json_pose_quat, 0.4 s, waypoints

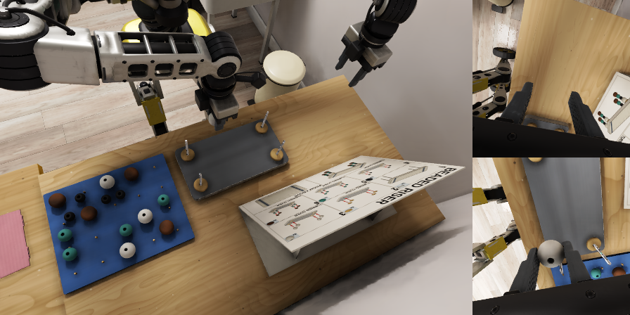R 367 -13 160, -1 -1 -100, 100 0 -1, 35. L 377 370 175, 0 0 -100, 100 4 0, 53. Base. Camera 682 -173 740, -32 26 -91, 42 90 11
{"right": {"position": [0.367, -0.013, 0.160], "rotation": [0.000, -0.709, -0.705, 0.004], "gripper": 0.035}, "left": {"position": [0.377, 0.370, 0.175], "rotation": [0.001, -0.692, -0.722, 0.000], "gripper": 0.053}, "base": [0.000, 0.000, 0.000]}

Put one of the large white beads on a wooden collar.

{"right": {"position": [0.370, 0.143, 0.126], "rotation": [0.001, -0.708, -0.706, 0.000], "gripper": 0.029}, "left": {"position": [0.377, 0.370, 0.176], "rotation": [0.000, -0.692, -0.722, 0.001]}}
